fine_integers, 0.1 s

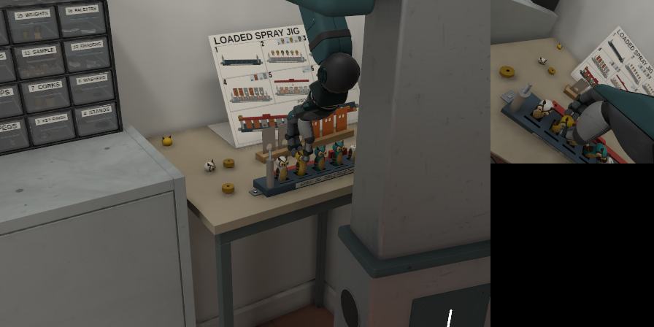R 333 49 68, 0 -3 -100, 98 18 0, 20, tips 15 29 124, 24 64 125, 6 63 125. Base. Camera -693 450 551, 88 -23 -42, -27 -96 -2
33265,4911,6759,20009,23893,-378,1955,1519,2915,12424,2369,6394,12532,625,6346,12532,0,0,0

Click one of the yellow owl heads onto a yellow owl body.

33268,4715,6786,20676,23482,46,480,1519,3397,12318,2333,6172,12477,632,6052,12410,4,0,-1
